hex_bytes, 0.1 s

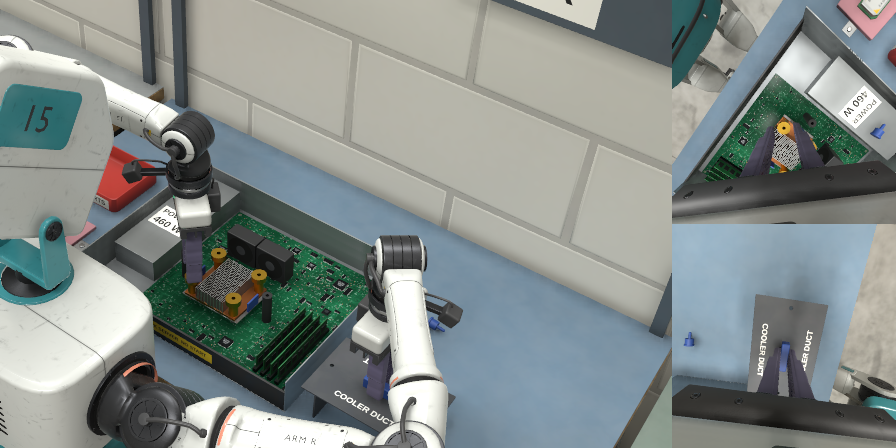R 149 1207 1008, 0 100 0, -56 0 -83, 13. L -149 1193 1228, 0 100 0, -23 0 97, 35. Base. Camera 1265, 5 66 75, 100 -7 0

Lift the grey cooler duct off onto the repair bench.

800800800800800800BBE800800800800800800BA2800800800
